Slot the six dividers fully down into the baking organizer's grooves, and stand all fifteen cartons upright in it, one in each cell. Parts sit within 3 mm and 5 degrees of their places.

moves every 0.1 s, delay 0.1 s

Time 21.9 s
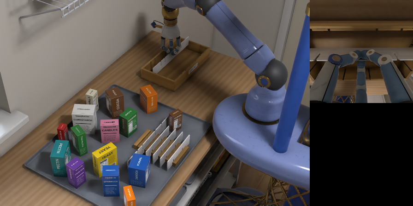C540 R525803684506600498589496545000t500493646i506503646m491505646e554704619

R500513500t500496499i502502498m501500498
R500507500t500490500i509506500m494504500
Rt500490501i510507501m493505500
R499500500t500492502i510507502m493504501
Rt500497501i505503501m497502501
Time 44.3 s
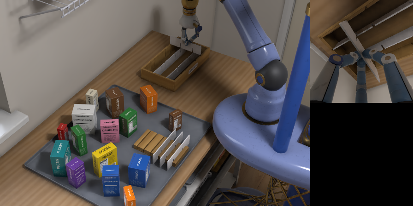C540 R544796696501600498400501505000t500494646i509506646m494503646e573698629

R500505500
hold
hold
R500507500
R500514500
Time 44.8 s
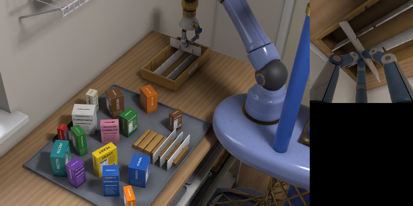C540 R544798696501600498400501505000t500494646i509506646m494503646e573699630

R500517500
R500518500t500509495i488493493m511494493
R500517500t500503499i496498498m504498498
R501514500t500499500i501500500m499500500
R501507500t500499500i501500500m499501500
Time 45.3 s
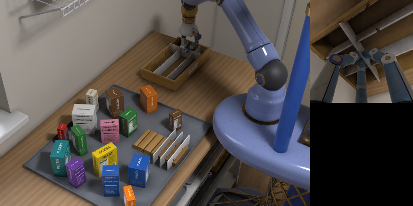C540 R544806696501600498400501505000t500494646i509506646m494503646e571703632

R501502499t500498500i501501500m499501500
Rt500498500i501501500m498501500
Rt500493500i505503500m494503500
Rt500492500i505503500m493504500
Rt500494500i504502500m495503500
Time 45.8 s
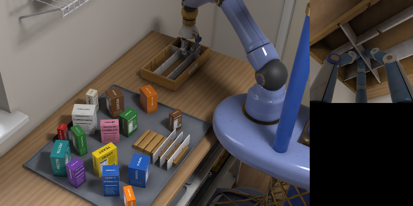C540 R544809696501600498400501505008t500489646i513508646m491505646e571703633

Ri501500500
Ri499499500
Rm499501501
R500495500t500498500i500500501m497502501
R500485500i501500500
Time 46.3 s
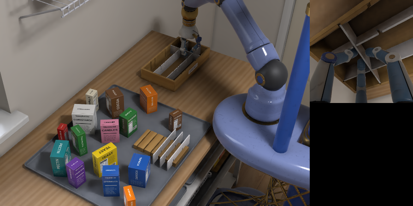C540 R544809696501600498400501505018t500483646i515509646m486508646e571703633

R499477494
R497475481500498500500
R495478468500496500500
R492485456500495500500
R491491449499495500500
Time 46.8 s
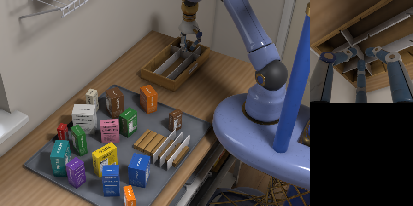C540 R543799688501600499400501502021t500481646i516509646m483509647e573693625

R491495446499495500500
R491497446499495500500
R490497445499494500500e499481469
R490498445499494500500
R490499445499494500500
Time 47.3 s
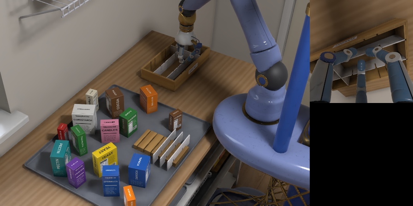C540 R538796662500600499400500493022t500481646i516509646m483510647e574680608

R490499446499494499500
R490498446499494499500
R490498446500495500500
R491499447499495500500
R491499447499494500500
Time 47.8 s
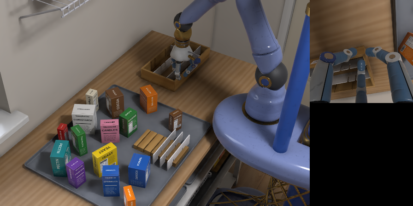C540 R532794629501600500402501481022t500481646i516509646m483510647e576673593

R490499447499494500500
R490498446499494500500
R490498446499494500500
R490498446499494500500
R490499447499494500500
